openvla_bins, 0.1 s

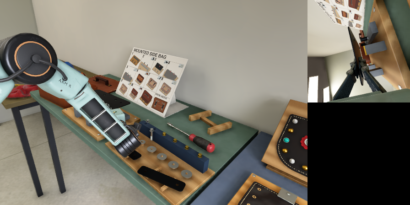R -203 24 858, -43 -35 83, 0 92 39, 3. Base. Camera 477, 2 -91 -41

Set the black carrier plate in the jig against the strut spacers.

128 130 129 128 126 129 0 128 128 128
